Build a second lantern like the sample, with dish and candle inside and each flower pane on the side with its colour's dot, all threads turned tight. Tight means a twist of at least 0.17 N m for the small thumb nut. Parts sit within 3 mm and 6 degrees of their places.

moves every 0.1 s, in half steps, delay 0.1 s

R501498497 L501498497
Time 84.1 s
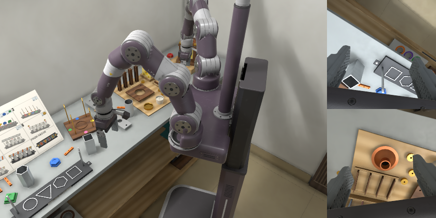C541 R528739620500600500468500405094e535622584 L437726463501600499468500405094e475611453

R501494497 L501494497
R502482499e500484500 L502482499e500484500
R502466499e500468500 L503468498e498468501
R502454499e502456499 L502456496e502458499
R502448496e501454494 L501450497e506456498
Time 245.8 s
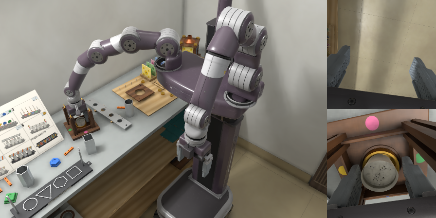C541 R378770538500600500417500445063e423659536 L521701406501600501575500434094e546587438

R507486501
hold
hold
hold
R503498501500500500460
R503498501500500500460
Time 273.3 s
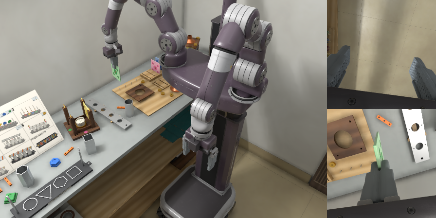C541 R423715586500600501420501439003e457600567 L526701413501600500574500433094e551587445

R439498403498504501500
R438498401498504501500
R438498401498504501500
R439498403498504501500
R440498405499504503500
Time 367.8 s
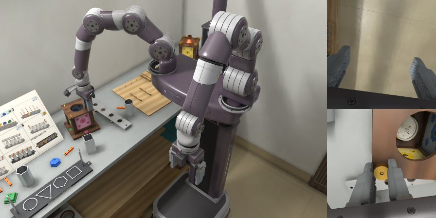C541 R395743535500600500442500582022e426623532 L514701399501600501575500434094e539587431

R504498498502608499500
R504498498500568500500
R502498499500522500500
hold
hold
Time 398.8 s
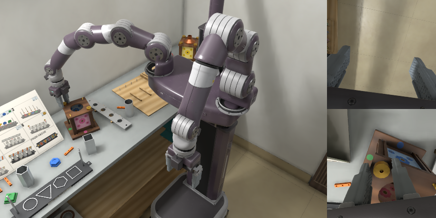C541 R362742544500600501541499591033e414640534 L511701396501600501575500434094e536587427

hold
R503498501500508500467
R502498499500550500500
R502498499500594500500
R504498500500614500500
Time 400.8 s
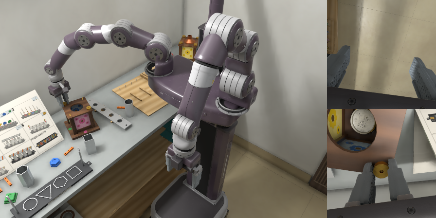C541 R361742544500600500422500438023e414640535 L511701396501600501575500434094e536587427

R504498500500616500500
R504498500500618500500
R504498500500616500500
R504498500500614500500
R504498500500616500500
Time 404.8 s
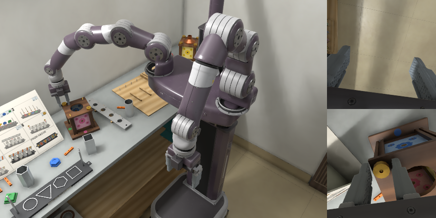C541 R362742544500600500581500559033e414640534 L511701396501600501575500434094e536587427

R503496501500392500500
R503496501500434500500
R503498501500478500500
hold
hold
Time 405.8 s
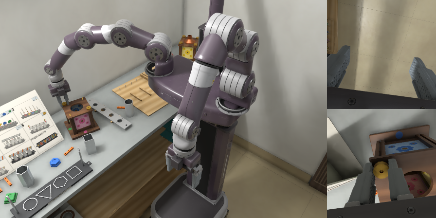C541 R361742544500600501595500533024e414640534 L511701396501600501575500434094e536587427

R504498498501618502500
R504498498498616501500
R502498499498616501500
R503498501500616500500
R503498501500616500500
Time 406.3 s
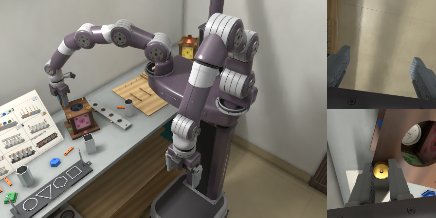C541 R361742544500600500570500429024e414641534 L511701396501600501575500434094e536587427

R503498501500616500500
R503498501501614502500
R503498501501614502500
R503498501500616500500
R503498501500618500500
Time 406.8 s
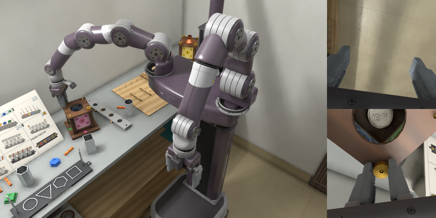C541 R361742544500600500467500406024e414641534 L511701396501600501575500434094e536587427

R503498501500616500500
R503498501500616500500
R503498501501616502500
R503498501501616502500
R503498501500616500500
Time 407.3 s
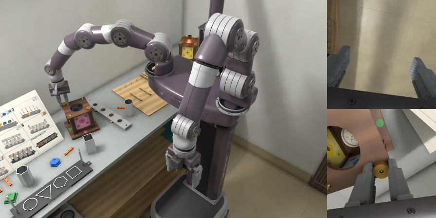C541 R361743544500600500401500488024e414641534 L511701395501600501575500434094e536587427

R503498501500616500500
R503498501500614500500
R503498501501614502500
R503498501501616502500
R504498500500618500500
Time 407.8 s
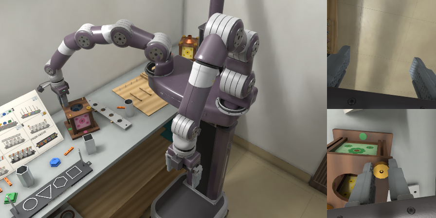C541 R361743544500600500446500584024e414641535 L511701396501600501575500434094e536587427

R504498500500608500500
R504498500501568502500
hold
hold
hold
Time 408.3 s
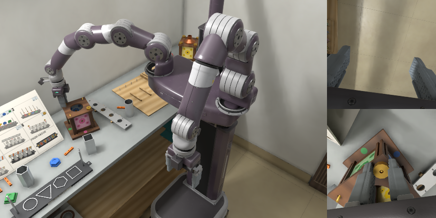C541 R361743544499600500495500600024e414640535 L511701396501600501575500434094e536587427

R504498500500492500510
R504498500500480500509
R503498501502442499500
R500496500502404499500
R502496499500390500500
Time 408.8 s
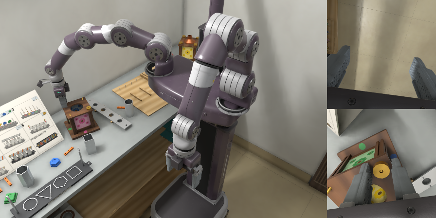C541 R361743544500600501454499589033e414641534 L511701396501600501575500434094e536587427

R503496501500384500500
R503496501500386500500
R503498501499386498500
R504498500499384498500
R504498498500386500500
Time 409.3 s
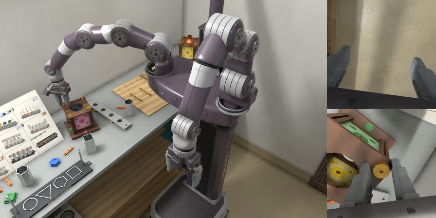C541 R361743544500600501400500499033e414641534 L511701396501600501575500434094e536587427

R502496499500386500500
R503496501500384500500
R503498501500384500500
R503498501500386500500
R503496501500384500500
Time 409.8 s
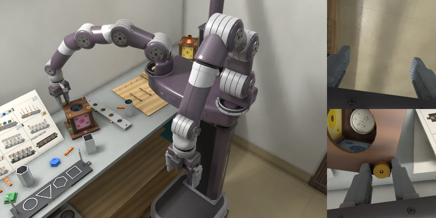C541 R361743544500600501457500410033e414640534 L511701396501600501575500434094e536587427

R504496500499386498500
R504498498500384500500
R502498499500386500500
R503498501500386500500
R503498501500386500500
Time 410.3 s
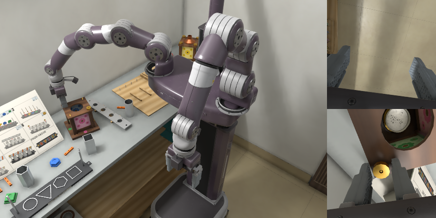C541 R361743544500600500561500421033e414641535 L511701396501600501575500434094e536587427

R503496501500384500500
R503496501500386500500
R503498501500386500500
R504498498501384502500
R504498498501384502500
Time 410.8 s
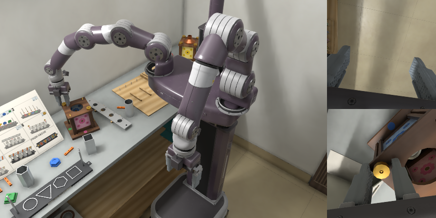C541 R361743544500600500598500519033e414640534 L511701396501600501575500434094e536587427

R503496501500384500500
R503496501500386500500
R503498501500394500500
R503498501500436500500
R503496501500478500500
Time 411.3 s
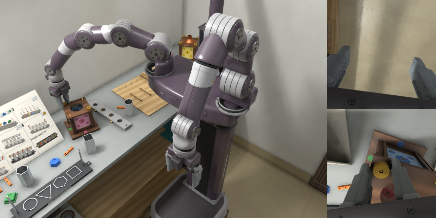C541 R361743544500600500542500591033e414641534 L511701396501600501575500434094e536587427

hold
hold
R502498499500550500467
R502498499501600502500
R504498500501616502500
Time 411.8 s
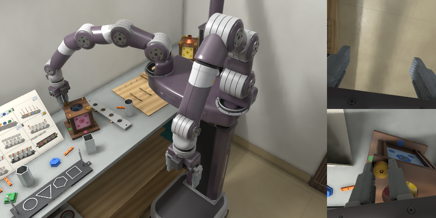C541 R361742544500600501571500570023e414640534 L511701396501600501575500434094e536587427

R504498500500618500500
R504498500500616500500
R504498500500616500500
R504498500500616500500
R504498500500616500500
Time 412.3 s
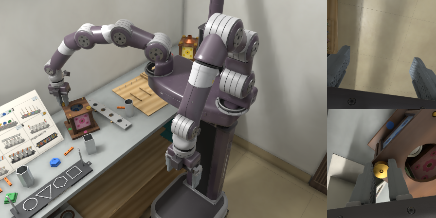C541 R361743544500600501594500467022e414640534 L511701396501600501575500434094e536587427

R504498500500618500500
R504498500500618500500
R504498500501616502500
R504498500501614502500
R504498500500618500500
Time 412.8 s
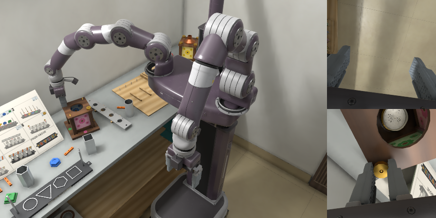C541 R361743544500600501511501401022e414640534 L511701396501600501575500434094e536587427

R504498500500616500500
R504498500500616500500
R504498500500616500500
R504498500500616500500
R504498500500614500500
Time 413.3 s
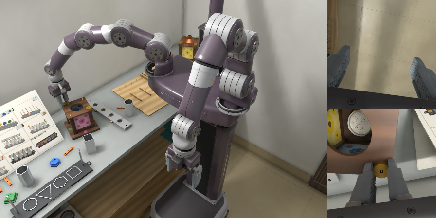C541 R361743544500600500416500447022e414641534 L511701396501600501575500434094e536587427

R504498500501616502500
R504498500501616502500
R504498498500616500500
R504498498498616501500
R504498498499616503500
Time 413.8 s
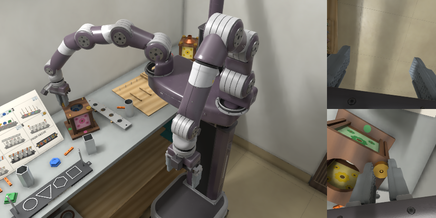C541 R361743544500600500415500553022e414641534 L511701396501600501575500434094e536587427

R504498500500616500500
R504498500500614500500
R504498500500608500500
R504498500500566500500
R503498501500522500500
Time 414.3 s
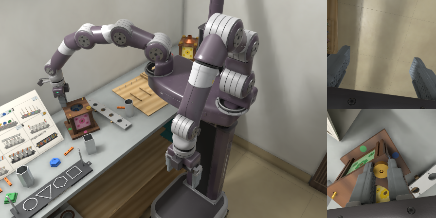C541 R361743544500600500494500600022e414641535 L511701396501600501575500434094e536587427

R502498499500504500500
hold
hold
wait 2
R503498501500492500511
R503498501500480500500
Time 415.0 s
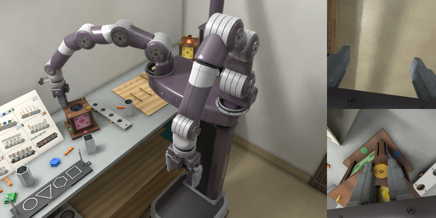C541 R361743544500600500495500600022e414641534 L511701396501600501575500434094e536587427

R504498500500442500500
R502498499500404500500
R503496501500388500500
R503496501500384500500
R503498501500384500500
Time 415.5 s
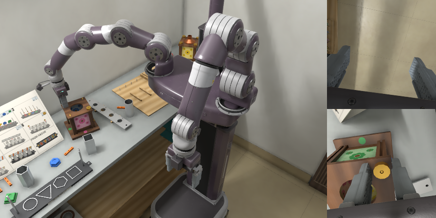C541 R361743544500600500428500570033e414641534 L511701396501600501575500434094e536587427

R504498498500384500500
R504498498500384500500
R503496501500386500500
R503496501500386500500
R503498501500386500500
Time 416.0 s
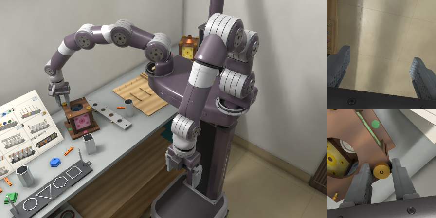C541 R361743544500600501406500467033e414641534 L511701396501600501575500434094e536587427

R504498500499384498500
R503496501499386498500
R503496501500386500500
R503498501500386500500
R504498498500386500500
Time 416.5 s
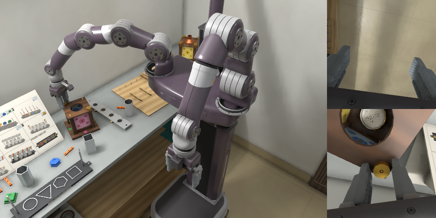C541 R361743544500600500488500401033e414641535 L511701396501600501575500434094e536587427

R502498499500386500500
R503498501500386500500
R503498501500386500500
R503496501500386500500
R502496499500384500500
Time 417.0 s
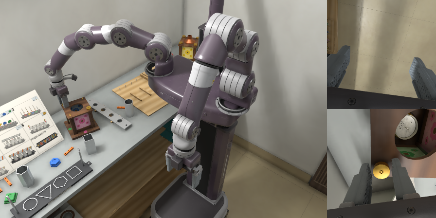C541 R361743544500600500583500445033e414641535 L511701396501600501575500434094e536587427

R504496498501386502500
R504498500501386502500
R503498501500384500500
R503498501500386500500
R503498501500384500500
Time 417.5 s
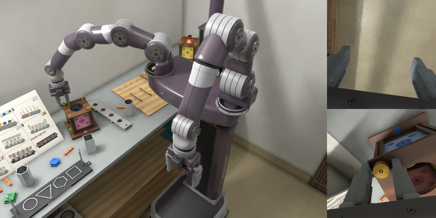C541 R361743544500600500587500550033e414641534 L511701396501600501575500434094e536587427

R503496501500394500500
R503496501500434500500
hold
hold
hold
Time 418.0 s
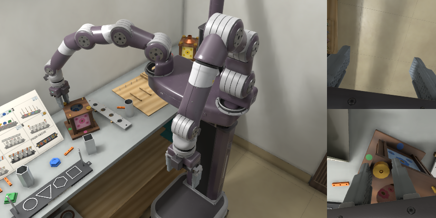C541 R361743544500600500541500591033e414641534 L511701396501600501575500434094e536587427

R504498498500512500467
R504498498500522500500
R502498499500530500500
R503500501500538500500
R503500501500552500500
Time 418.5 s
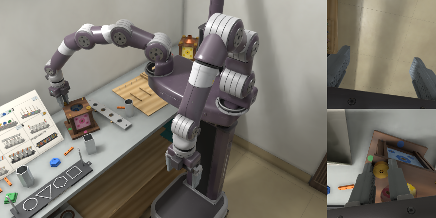C541 R361743544500600500557500582023e414641534 L511701396501600501575500434094e536587427

R503500501500568500500
R503500501501574502500
R503500501501574502500
R503500501500574500500
R503500501498574501500
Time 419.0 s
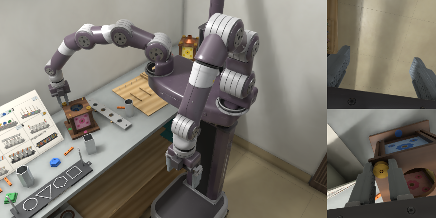C541 R361743544500600501595500531023e414641534 L511701395501600501575500434094e536587427

R503500501500574500500
R503500501500574500500
R503500501500574500500
R503500501500574500500
R504500500500574500500
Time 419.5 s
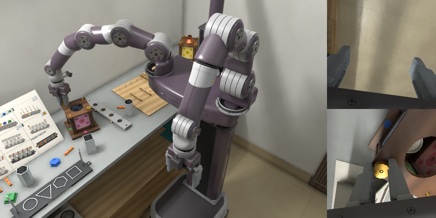C541 R361743544500600500592500460023e414641534 L511701396501600501575500434094e536587427

R504500500500574500500
R504500500500574500500
R504500500500574500500
R503500501500574500500
R503500501500574500500
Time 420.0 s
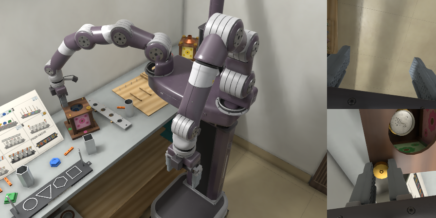C541 R361743544500600500543500410022e414641534 L511701396501600501575500434094e536587427

R503500501500574500500
R503500501501574502500
R502500499501574502500
R504500498500572500500
R504500500500554500500
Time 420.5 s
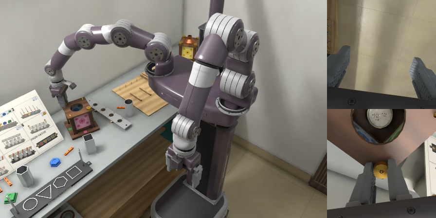C541 R361743544500600501474501403022e414641534 L511701396501600501575500434094e536587427

R504500500500536500500
R502498499500486500500
hold
hold
hold
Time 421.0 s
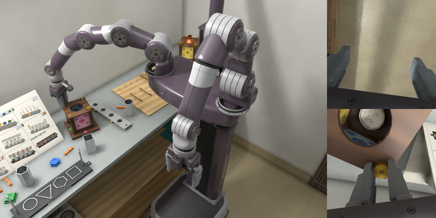C541 R361743544500600501465501406022e414641534 L511701396501600501575500434094e536587427

hold
R503498501500512500500
R503498501500526500500
R503498501500522500500
hold
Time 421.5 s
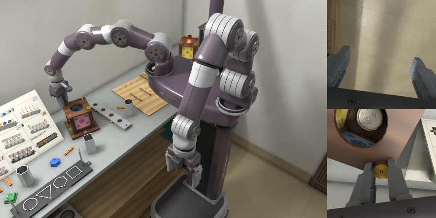C541 R361743544500600500455501411022e414641534 L511701396501600501575500434094e536587427

hold
R502498499501502502515
hold
hold
hold
R504494500
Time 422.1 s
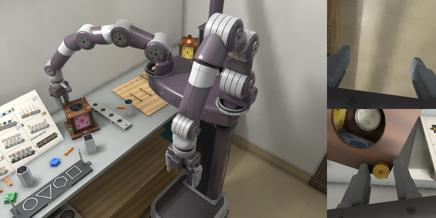C541 R361743544500600501454501411037e414641534 L511701396501600501575500434094e536587427

R504480500
R508466503500498500500
R530458517500490500500
R554458534500482500500
R579472549499474498500
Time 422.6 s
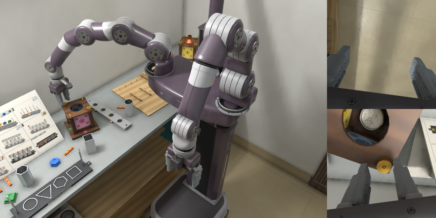C541 R365736546499600501459501409037e417630537 L511701395501600501575500434094e536587427

R595490559499468498500
R599496563500464500500
R601498563499464498500
R603498562501464497500
R601498563502464499500
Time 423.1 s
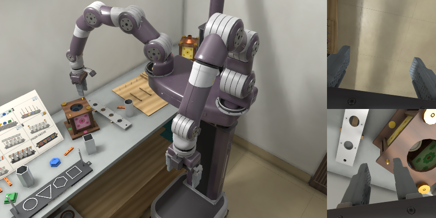C541 R390734562499600500489500401037e428618549 L511701396501600501575500434094e536587427

R601498563502464499500
R600500561501464497500
R601500563501464497500
R598500562501464497500
R601498563501464497500
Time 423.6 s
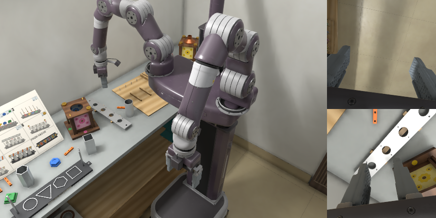C541 R417734579499600500524500403037e442613562 L511701396501600501575500434094e536587427

R600498561502466499500
R600500561502464499500
R599498563502464499500
R600498561501464497500
R600500561501464497500
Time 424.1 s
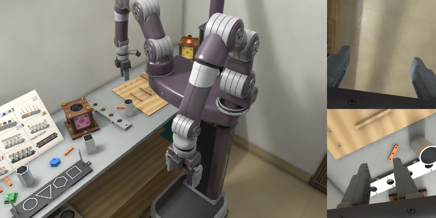C541 R444734596499600500555501416037e460612575 L511701396501600501575500434094e536587427

R589500557502468499500
R579498549502472499500
R560498538501480497500
R542500527501486497500
R521500512502492499500
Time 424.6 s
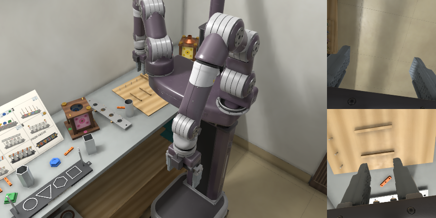C541 R465734609499600499574500433037e473613583 L512701396501600501575500434094e536587427

R508498503
hold
hold
hold
hold
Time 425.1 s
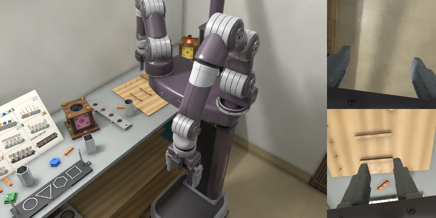C541 R466734610499600500576501435037e474613583 L512701396501600501575500434094e536587427

hold
R499500498
hold
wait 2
B496502500
B484506500
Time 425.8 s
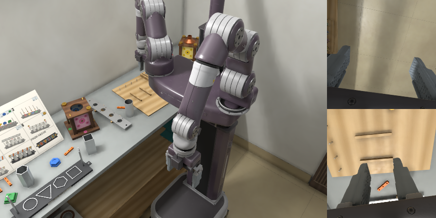C541 R466735610499600500576501435037e474613583 L512701396501600501575500434094e537587428

B470511500
B460515500
B455517500
B458516500
R496498497 B469512500
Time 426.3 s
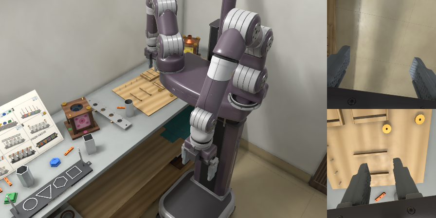C541 R485734620499600500576501435037e494613593 L531701406501600500575500434094e556587438

B484506500
hold
hold
hold
hold
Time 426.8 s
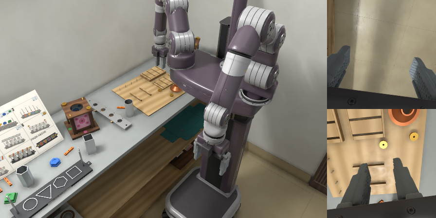C541 R489734622500600500576500435037e497613595 L534702408501600501575500434094e560587440

hold
hold
hold
hold
hold
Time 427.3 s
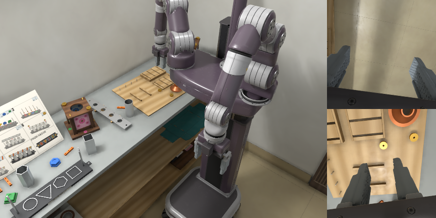C541 R490734623499600500576501435037e498613595 L536701409501600500575500434094e560587440

R501522497
R504550498
R504576498
R501596497
R501598497
